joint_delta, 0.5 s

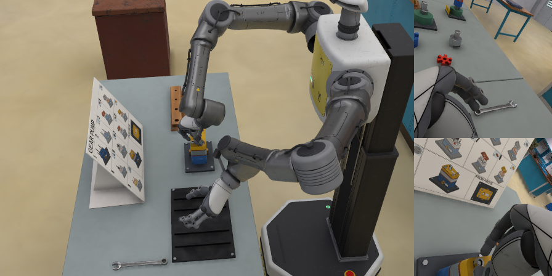R joints 105 13 -106 78 -95 89 -59, 568 39 118, -12 -17 -98, 77 -64 2, 7, tips 17 34 123, 18 67 124, 7 47 77, -11 43 68. L joints 81 83 -99 127 -154 72 7, 596 383 157, 76 -27 -59, -18 -96 21, 68, tips 12 -9 134, 26 -93 135, 7 -93 135, -11 -44 71. Torso joints 765. Base. Camera 554 1336 1279, -2 -75 -66, -100 6 -3

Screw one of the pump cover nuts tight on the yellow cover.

R532607472729250227247493t502507499i501494500m500500504r500500503 L499501500499500498500501t500500500i500500500m500499500r500500499
